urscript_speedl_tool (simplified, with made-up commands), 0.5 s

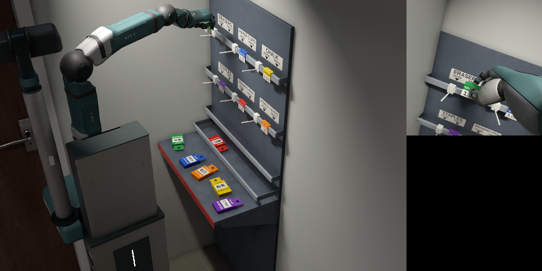R -16 715 1735, 18 83 54, 87 -38 30, 0, tips 22 58 115, 22 82 126, 6 43 74. Base. Camera 1287, -2 57 82, 100 3 0

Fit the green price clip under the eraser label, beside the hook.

speedl(in_tool([-0.017, 0.046, 0.057, -0.01, -0.01, 0.02]), a=5)
rq_move(255)
set_thumb([0.000, 0.000, 0.000])
set_index([0.000, 0.000, 0.000])
set_middle([0.000, 0.000, 0.000])
set_base([0.000, 0.000, 0.000])
